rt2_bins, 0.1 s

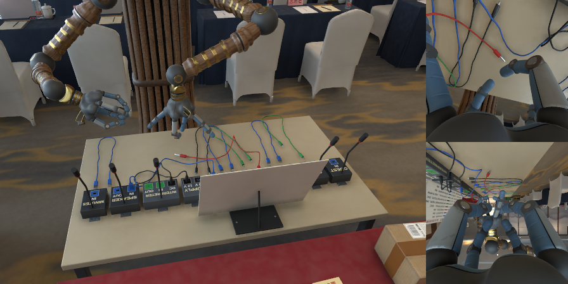R 538 -202 223, 2 86 -51, -68 39 63, 38, tips 0 -29 179, 29 0 179, 0 29 179, -29 0 179. L 580 34 128, 0 0 -100, 91 -42 0, 24, tips 0 22 163, 146 0 157, 0 -22 163, -146 0 158. Base. Camera 1773 -47 965, -79 15 -60, 19 98 0

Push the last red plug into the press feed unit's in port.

0 128 127 128 130 127 129 205 128 128 128 128 128 128 128 128 128 128 128 128 128 126 115 128 129 126 224 128 128 128 128 128 128 128 128 128 128 128 128 128 128 128
